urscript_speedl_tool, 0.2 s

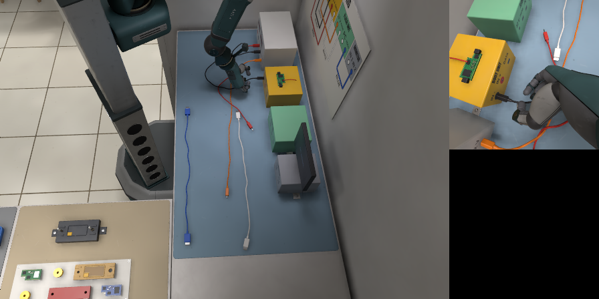R 114 1024 862, 58 61 53, 2 64 -76, 9, tips 18 30 106, 18 64 108, 7 44 74. Base. Camera 1076, 1 88 47, 100 -1 0

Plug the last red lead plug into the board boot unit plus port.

speedl(in_tool([0.023, 0.080, -0.044, -0.15, -0.43, -0.96]), a=5)
rq_move(221)
set_thumb([0.000, 0.000, 0.000])
set_index([0.000, 0.000, 0.000])
set_middle([0.000, 0.000, 0.000])
set_base([0.000, 0.000, 0.00])
